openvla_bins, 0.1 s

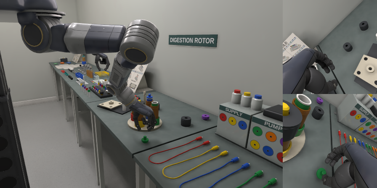R 12 151 872, 1 96 29, 99 -5 12, 27, tips 15 25 124, 24 68 125, 6 68 125, -10 40 66, -21 40 59. L -264 -172 1319, 1 96 29, -93 11 -34, 23, tips 15 -28 124, 24 -66 125, 6 -66 125, -10 -40 66, -22 -39 60. Base. Camera 1245, -1 -96 -29

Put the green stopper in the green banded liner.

128 130 127 128 128 128 73 128 128 128 128 128 128 128 128 128 128 128 128 128 128 128 128 128 128 128 128 128 61 128 128 128 128 128 128 128 128 128 128 128 128 128 128 128 128 128 128
